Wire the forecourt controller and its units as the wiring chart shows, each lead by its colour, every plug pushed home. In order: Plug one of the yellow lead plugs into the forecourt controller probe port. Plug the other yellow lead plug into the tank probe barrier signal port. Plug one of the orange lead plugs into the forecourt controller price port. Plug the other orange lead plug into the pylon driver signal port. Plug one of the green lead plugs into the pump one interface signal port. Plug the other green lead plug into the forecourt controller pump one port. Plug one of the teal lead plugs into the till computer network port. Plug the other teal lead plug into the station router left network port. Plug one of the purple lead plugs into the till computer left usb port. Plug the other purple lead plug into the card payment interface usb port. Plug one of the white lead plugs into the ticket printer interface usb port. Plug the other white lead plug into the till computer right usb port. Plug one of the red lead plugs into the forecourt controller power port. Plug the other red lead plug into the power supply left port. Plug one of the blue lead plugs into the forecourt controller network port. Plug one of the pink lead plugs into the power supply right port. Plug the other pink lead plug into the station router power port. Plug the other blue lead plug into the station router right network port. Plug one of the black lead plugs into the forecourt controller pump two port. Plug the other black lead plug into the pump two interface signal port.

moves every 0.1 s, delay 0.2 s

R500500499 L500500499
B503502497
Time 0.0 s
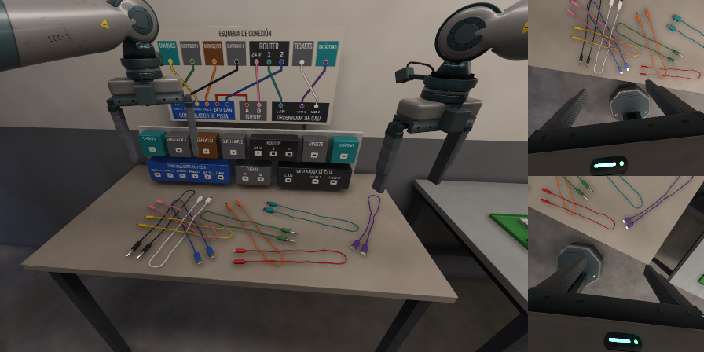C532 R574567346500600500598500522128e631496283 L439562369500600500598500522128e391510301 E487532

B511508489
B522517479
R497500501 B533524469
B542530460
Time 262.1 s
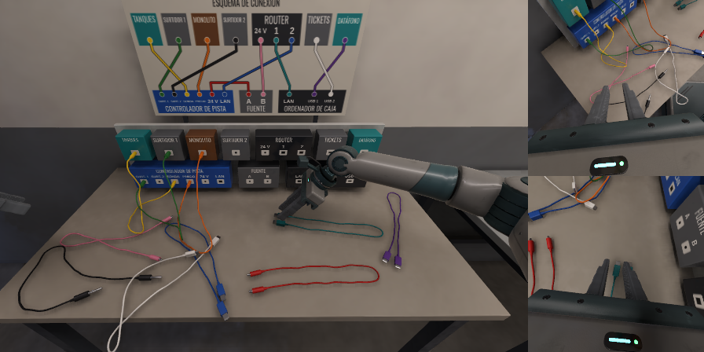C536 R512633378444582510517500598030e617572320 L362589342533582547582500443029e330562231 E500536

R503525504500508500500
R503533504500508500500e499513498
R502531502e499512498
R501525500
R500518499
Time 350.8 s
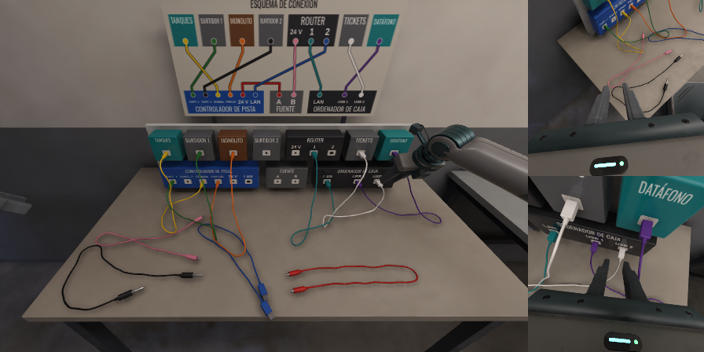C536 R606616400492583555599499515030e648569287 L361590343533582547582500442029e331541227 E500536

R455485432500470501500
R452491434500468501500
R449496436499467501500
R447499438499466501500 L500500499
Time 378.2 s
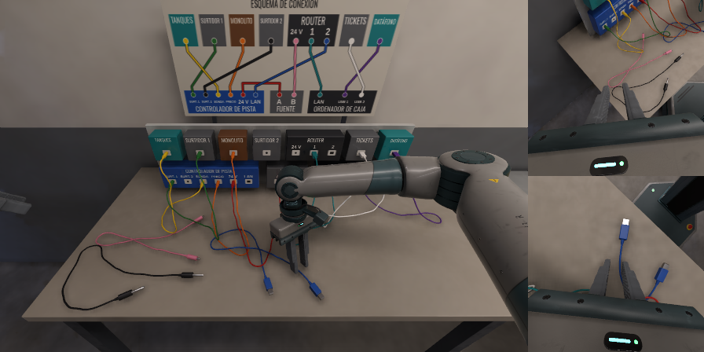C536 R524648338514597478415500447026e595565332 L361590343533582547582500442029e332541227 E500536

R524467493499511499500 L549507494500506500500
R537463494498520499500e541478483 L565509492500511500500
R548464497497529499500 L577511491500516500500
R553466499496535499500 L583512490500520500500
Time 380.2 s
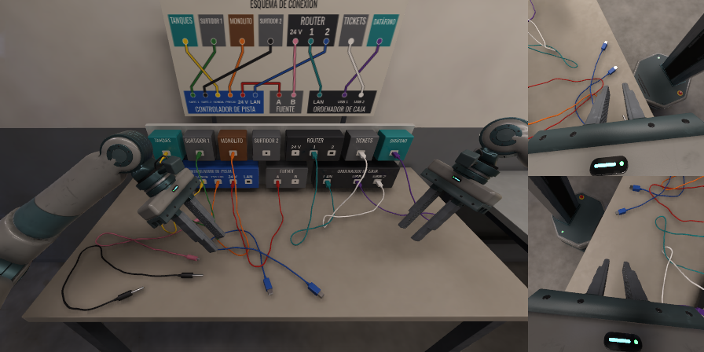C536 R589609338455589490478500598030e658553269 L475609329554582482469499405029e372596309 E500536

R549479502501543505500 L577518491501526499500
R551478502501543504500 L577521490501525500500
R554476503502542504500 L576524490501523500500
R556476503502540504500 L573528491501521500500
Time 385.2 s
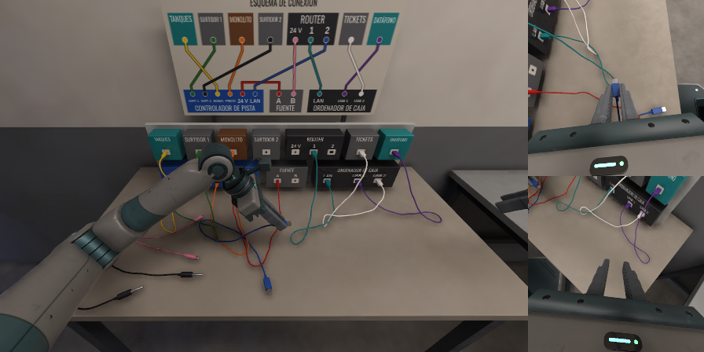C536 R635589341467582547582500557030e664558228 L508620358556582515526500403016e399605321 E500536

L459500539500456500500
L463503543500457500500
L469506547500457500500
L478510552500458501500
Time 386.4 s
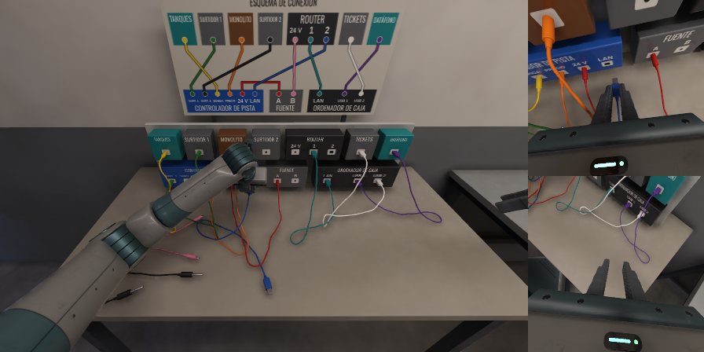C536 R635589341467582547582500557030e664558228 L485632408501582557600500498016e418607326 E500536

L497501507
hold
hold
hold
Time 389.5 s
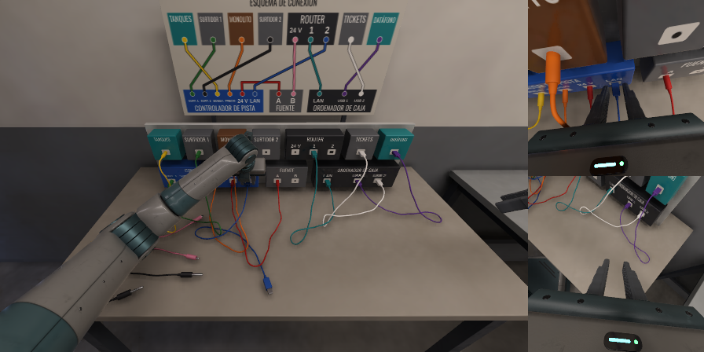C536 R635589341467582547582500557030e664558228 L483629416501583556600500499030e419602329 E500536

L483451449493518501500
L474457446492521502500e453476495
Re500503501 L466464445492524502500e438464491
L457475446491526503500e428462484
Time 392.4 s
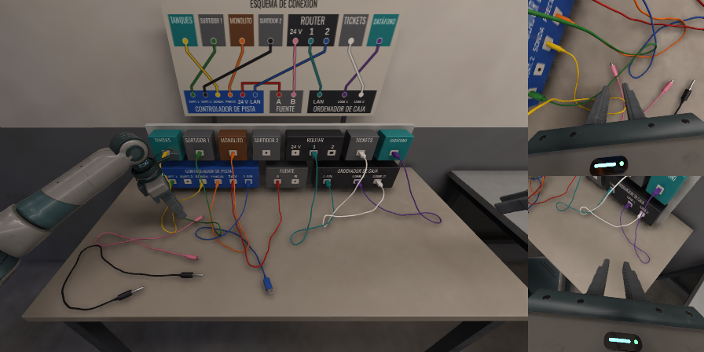C536 R635590341467582547582500557030e664559228 L431633379522597513552500415027e366593305 E500536

L507513498500484500500
L505525498500490500500
L502538499
L500537499
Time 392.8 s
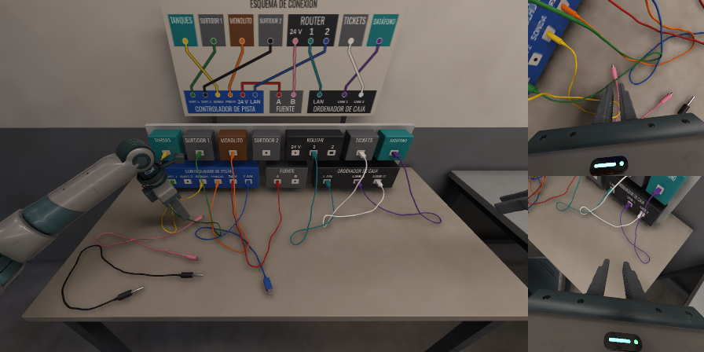C536 R635590341467582547582500557030e664559228 L433638378519597518568500427013e367596305 E500536

L499527499
hold
L500505499
hold
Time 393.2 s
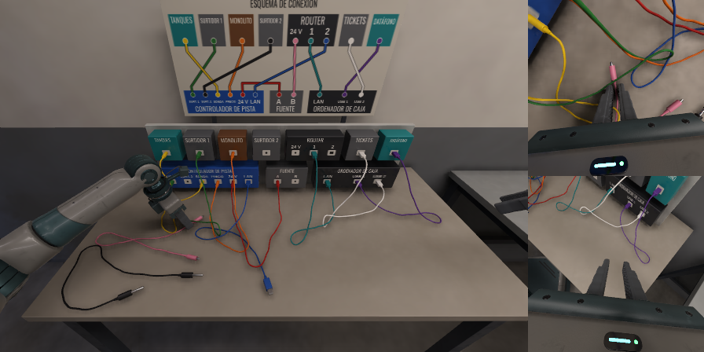C536 R635590341467582547582500557030e664559228 L434648378519597518569500427013e368600303 E500536

hold
L499501499500500500487
hold
hold
hold
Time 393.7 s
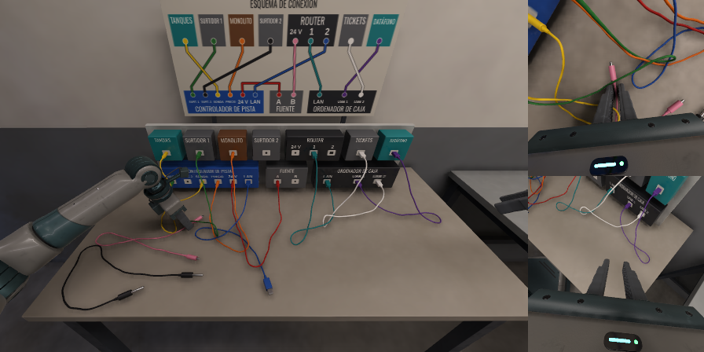C536 R635590341467582547582500557030e664559228 L434648378519597518569500427003e368601302 E500536

hold
hold
L497499493500503500500
L494497486500506500500
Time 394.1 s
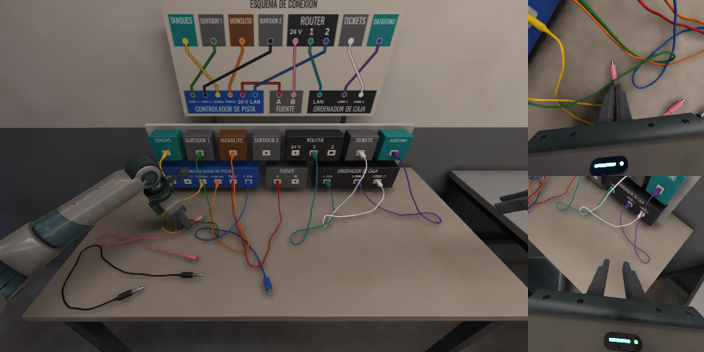C536 R635590341467582547582500557030e664559228 L434648378519597518569500427003e368601302 E500536

L489497477500511500500
L486497470500515500500
L483498468500522500500
L481499469500527500500
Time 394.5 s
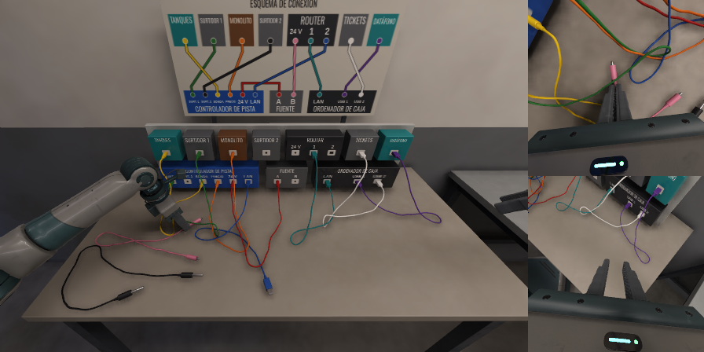C536 R635590341467582547582500557030e664559228 L432647375520597517564500423003e365600300 E500536

L482500473499529500500
L484502477499526500500
L488502483499520500500
L491502488500514500500
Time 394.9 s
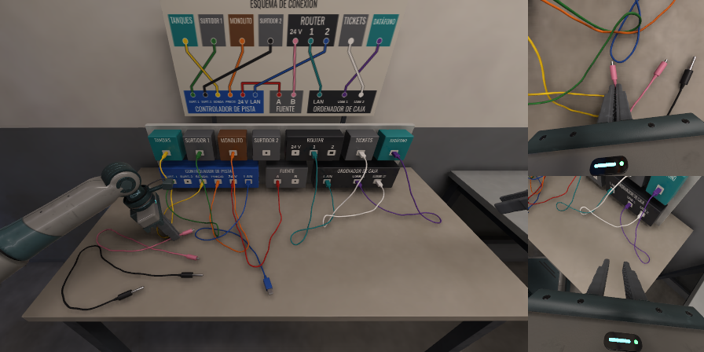C536 R635590341467582547582500557030e664559228 L425647364524597510537501407003e356597292 E500536

L494501493500508500500
hold
hold
L500500499
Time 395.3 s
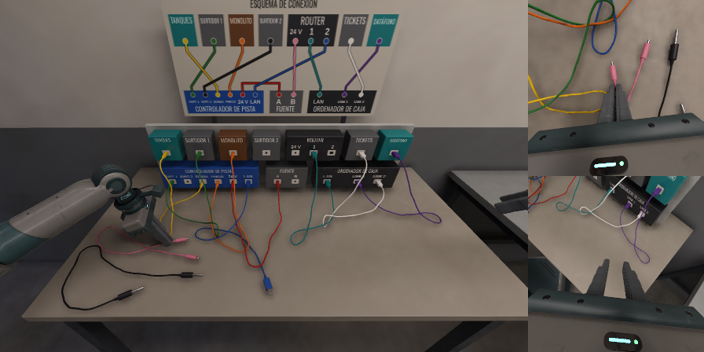C536 R635590341467582547582500557030e664559228 L423648360525597506522500402003e355596290 E500536

hold
hold
hold
hold
hold
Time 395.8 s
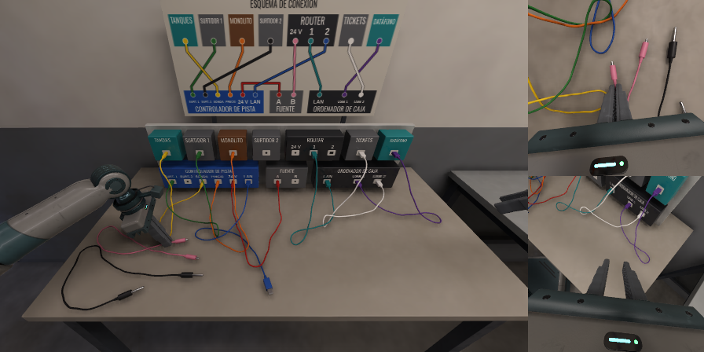C536 R635590341467582547582500557030e664559228 L423648360525597506521500402003e355596290 E500536

hold
L500500499500500500513
L500498499
L499494499
L498487499
L495472498
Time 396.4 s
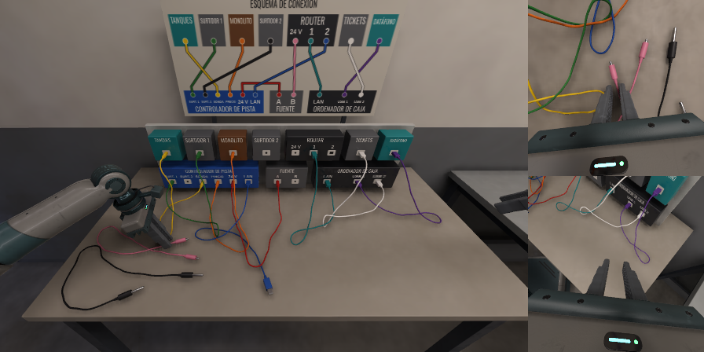C536 R635590341467582547582500557030e664559228 L423647360525597505521500402016e355596290 E500536

L494460498
L495465498
L497479498
hold
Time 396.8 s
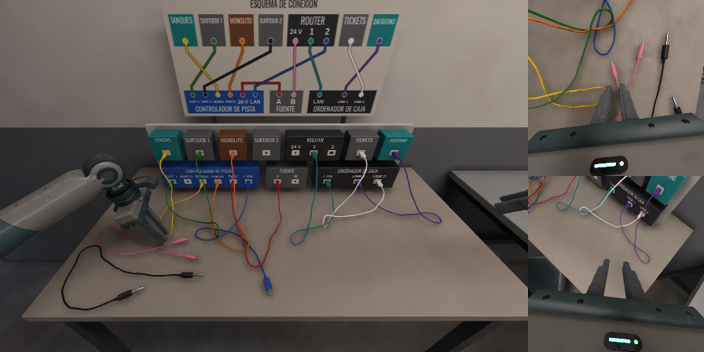C536 R635590341467582547582500557030e664559228 L421637360525597506521500402016e353591291 E500536

hold
hold
hold
L502491497500500499514
L506482496501500497500
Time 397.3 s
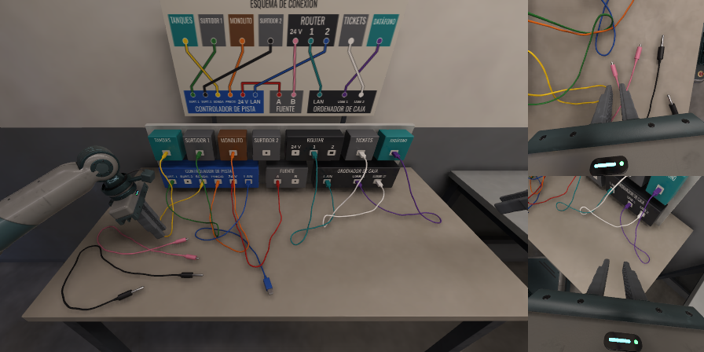C536 R635590341467582547582500557030e664559228 L421635359525597505521500402016e353590291 E500536

L517477500503500489500
L528480505504501481500
L529495507505501477500
L523510506505501477500
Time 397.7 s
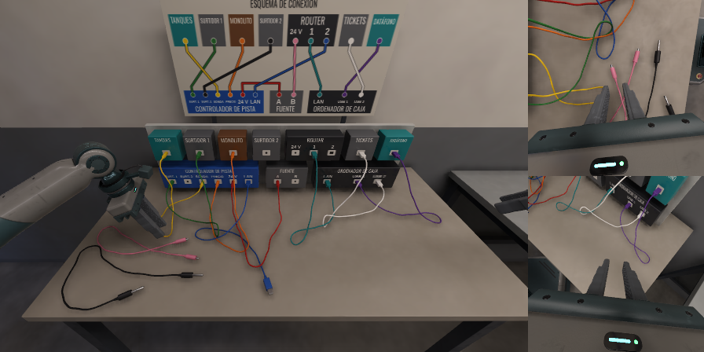C536 R635590341467582547582500557030e664559228 L424629359531595507521500402030e352590290 E500536

L512518504504500482500
L505518502503500488500
L501512500502500493500
L500506500
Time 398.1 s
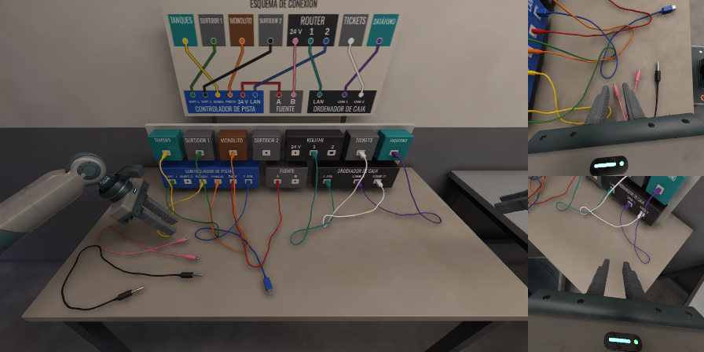C536 R635590341467582547582500557030e664559228 L431631361551585510520500402030e351595285 E500536

hold
hold
L502513500500492500496
L503525501500485500500e495505487
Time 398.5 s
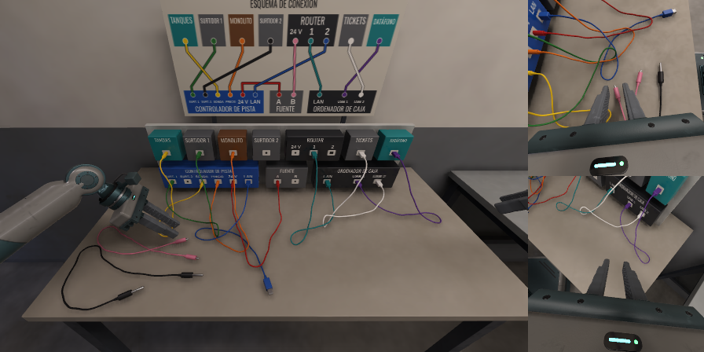C536 R635590341467582547582500557030e664559228 L432634362557582512520500402030e351597283 E500536

L502533500500485500500
L501531500
L500525500
L500518500
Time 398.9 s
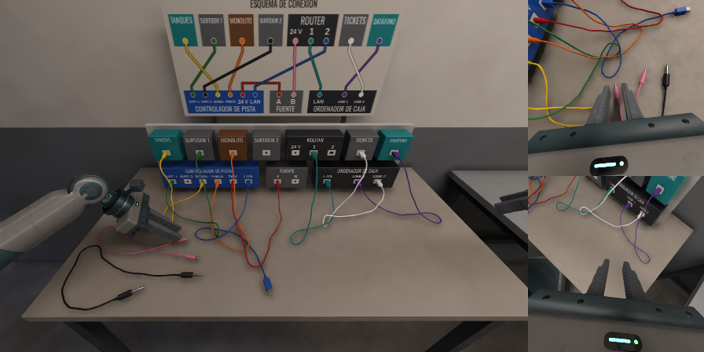C536 R635590341467582547582500557030e664559229 L432642362554582519533500406026e349599279 E500536

hold
L500504499500500500474
hold
hold
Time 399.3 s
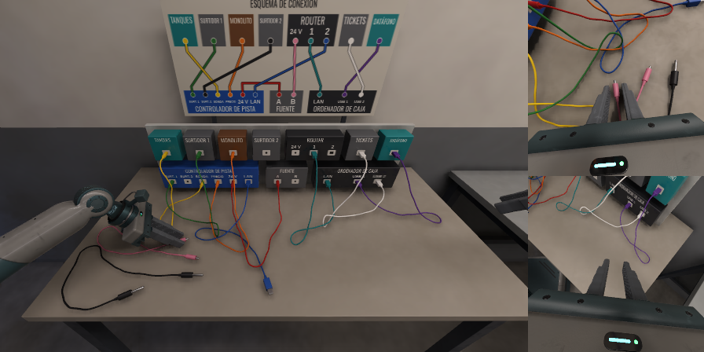C536 R635590341467582547582500557030e664559229 L432647362554582520534500406026e350601278 E500536

hold
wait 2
L499490499
L499476499500499500500
L504455501500496500500
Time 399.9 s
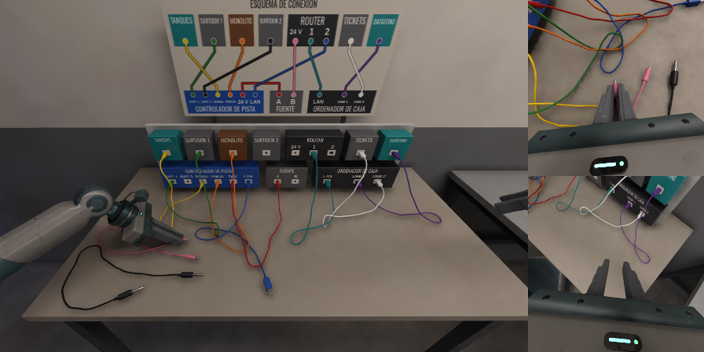C536 R635590341467582547582500557030e664559229 L432647362554582520534500406011e350601278 E500536

L511440502500492500500
L525434508500487500500
L539436513500484500500
L553446518500482500500
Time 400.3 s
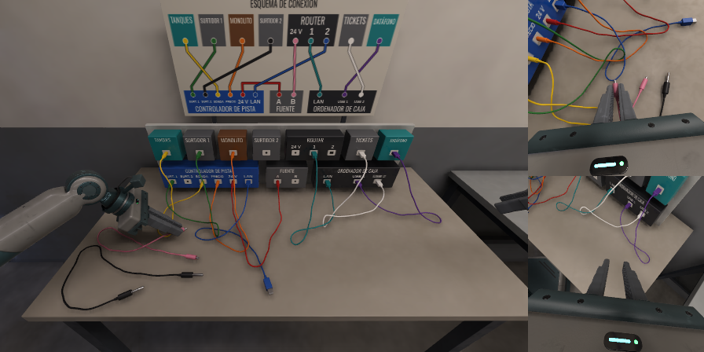C536 R635590341467582547582500557030e664559229 L435630363552582524542500409011e350595282 E500536

L562456521500480500500
L568467523500479500500
L571476524501477500500
L573485523501477500500
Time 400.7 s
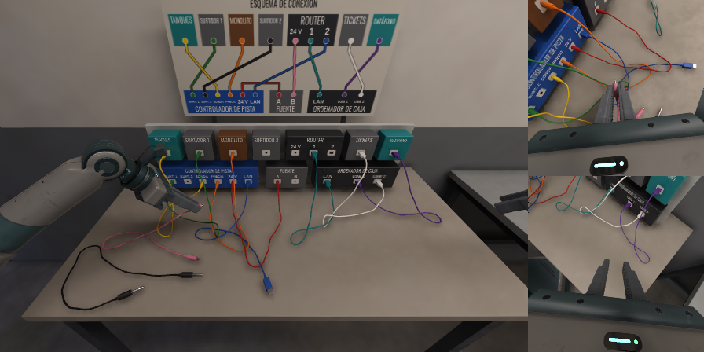C536 R635590341467582547582500557030e664559229 L454614370545582535561500421011e362594301 E500536

L574492521501476499500
L575496519501476499500
L576499516501475499500
L576501515501476500500
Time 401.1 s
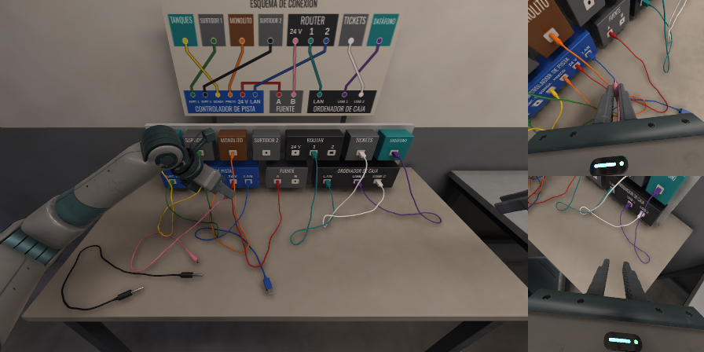C536 R635590341467582547582500557030e664559228 L479610377535582546580500440011e386595320 E500536

L576503514501476500500
L575506516501477500500
L574509518501478500500
L568517525501479500500
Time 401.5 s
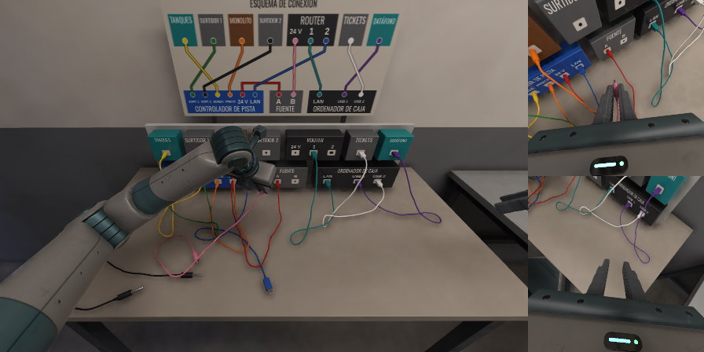C536 R635590341467582547582500557030e664559228 L502611382522582553592500461011e409595329 E500536

L558526533501480500500
L538539544501482499500e558501498
L519548552501484499500e541505495
L507547553501488499500e529504495
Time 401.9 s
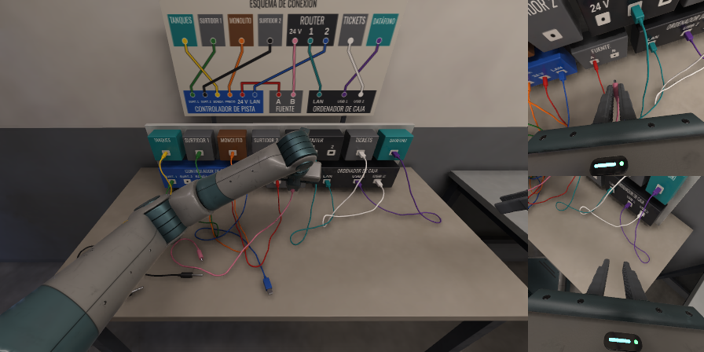C536 R635590341467582547582500557030e664559228 L524617391508582557599500485011e440594334 E500536

L504539549
L504525540501497499500
L503514530
L501507518
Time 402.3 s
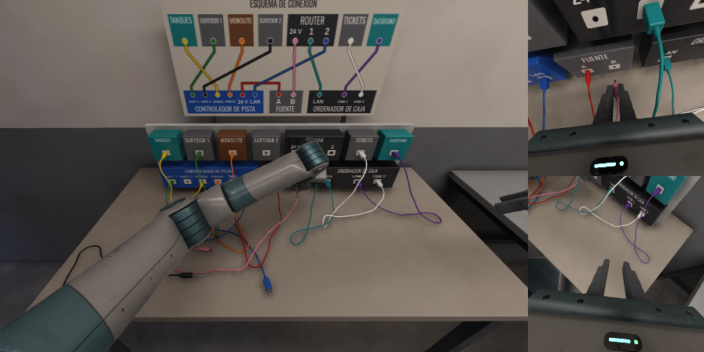C536 R635590341467582547582500557030e664559228 L529632409501582557600500499011e455594332 E500536

L499503509500500500500
hold
hold
hold
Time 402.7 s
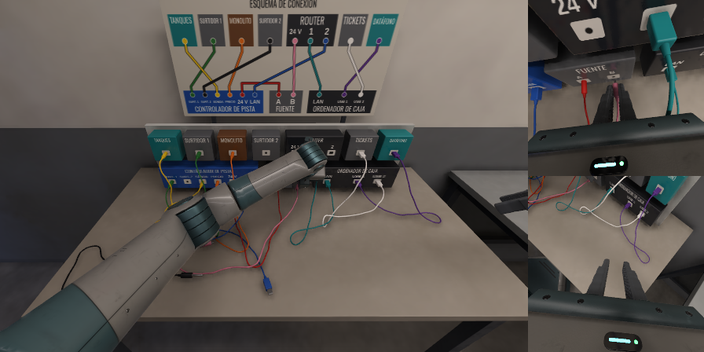C536 R635590341467582547582500557030e664559228 L530634414501582558600500499011e458593332 E500536

hold
hold
L498500499
hold
L498500499
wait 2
L499500501
L498500503
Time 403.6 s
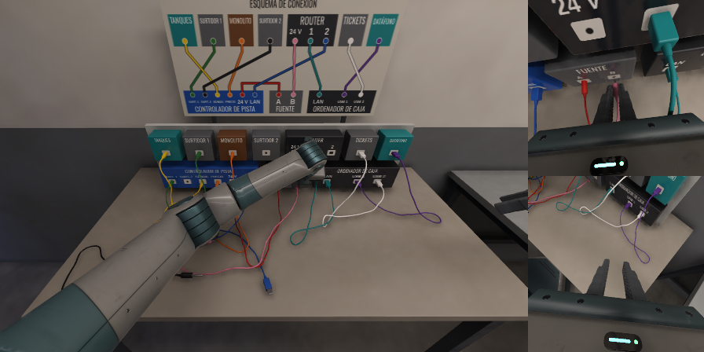C536 R635590341467582547582500557030e664559228 L530634414501582557600500499011e458593332 E500536

L498500505
L498499506
L499499506
L499499507
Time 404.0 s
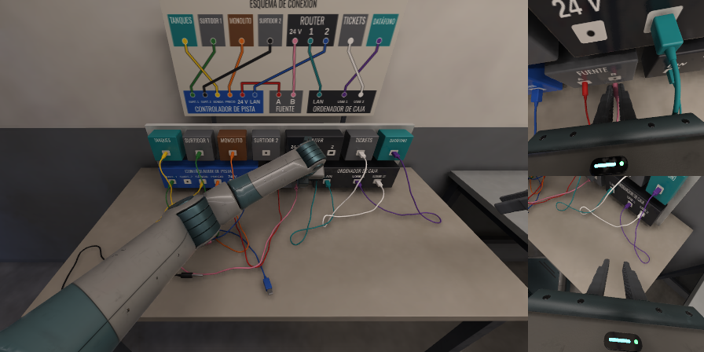C536 R635590341467582547582500557030e664559228 L529634416500582557600500499011e458592332 E500536

L499500508
L499500509
L499500510
R499500500 L498500511
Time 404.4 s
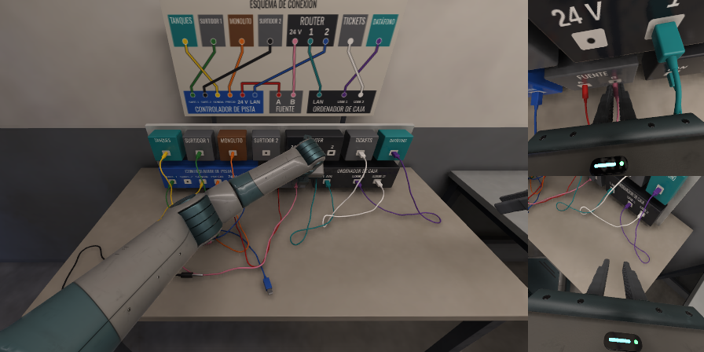C536 R635590341467582547582500557030e664559229 L529634418500582557600500499011e460591332 E500536

L498500511
L498500508
hold
hold
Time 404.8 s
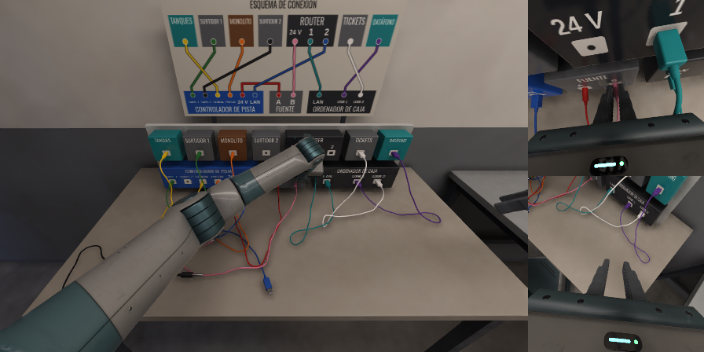C536 R635590341467582547582500557030e664559229 L529634419500583556600500499011e461590333 E500536

L499500504502500500500
L499500500501500500518
L499500499500500500500
hold
L499499497
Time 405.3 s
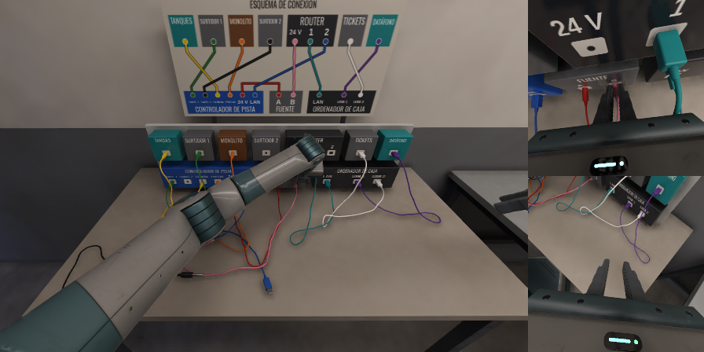C536 R635590341467582547582500557030e664559229 L529634419500583556600500499029e461590332 E500536

L499497497
L498489492
L498478485500502499500
L494462473501507499500e471495507
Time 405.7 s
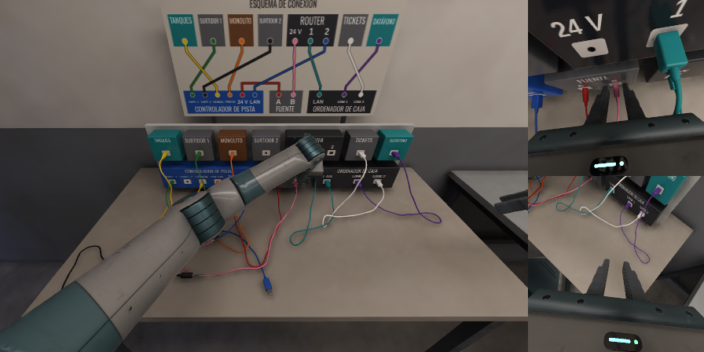C536 R634590341467582547582500557030e664559228 L529634419500583555600500499029e461590332 E500536

L487453463500513500500
L476451455500520500500
L466457450500524500500
L455468449500528500500
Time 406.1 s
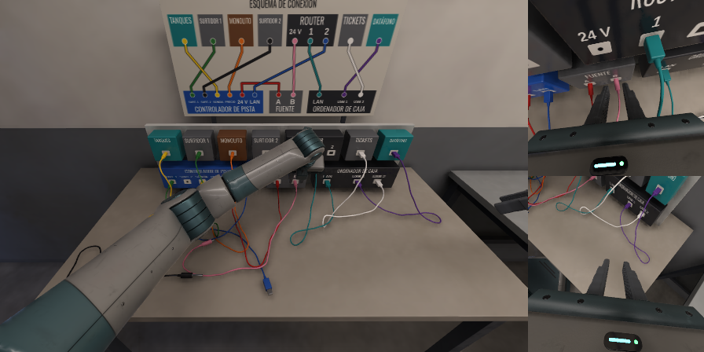C536 R634590341467582547582500557030e664559228 L527622410506583556599500490029e448589335 E500536

L448479449500530500500
L443488451499532501500e412508486
L442494453499533500500e412507480
L441499454499535500500
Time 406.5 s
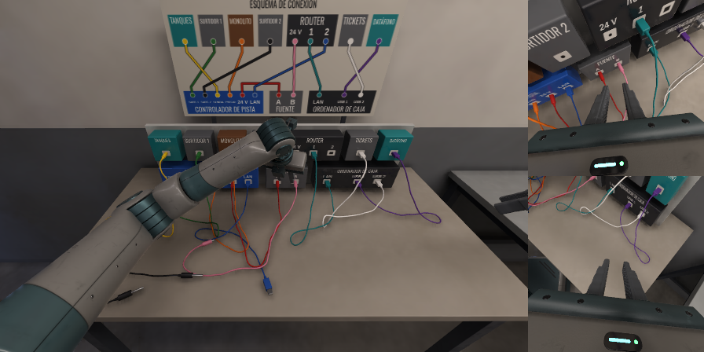C536 R635590341467582547582500557030e664559228 L513611393523582552591500459029e421592333 E500536

L440503455499535500500
L439505457500536500500
L439508457500536500500
L438510458500536500500
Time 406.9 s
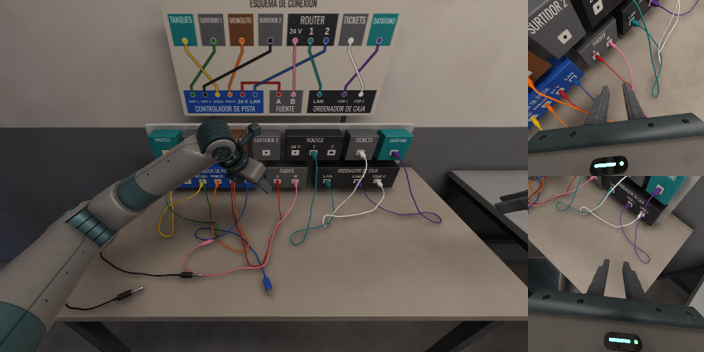C536 R635590341467582547582500557030e664559228 L496610381539582541572500431029e399594326 E500536

L437511458499536499500
L436514458499535499500
L436517459499534499500
L436522459500532499500
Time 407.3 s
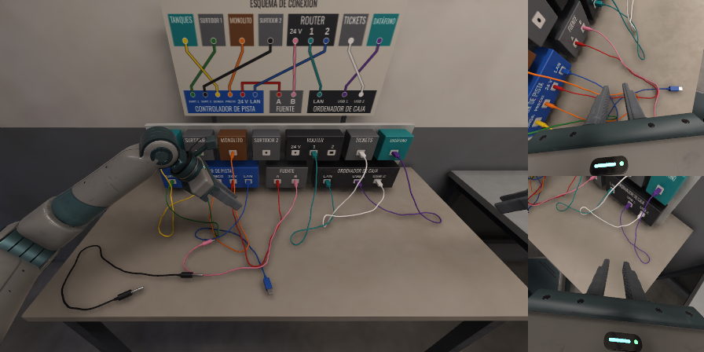C536 R635590341467582547582500557030e664559228 L473614365553582520534501406029e371595308 E500536

L438528460500530499500
L448535466499525500500
L461539474499520500500
L477536484499514500500
